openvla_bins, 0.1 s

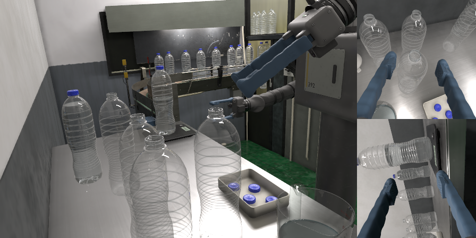R 171 -34 1316, -92 19 -35, 8 95 29, 70. L 119 -68 486, -75 60 25, 8 -30 95, 70. Camera 437, -8 -95 -29

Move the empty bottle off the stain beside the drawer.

128 128 128 128 128 128 144 125 130 129 128 128 128 144
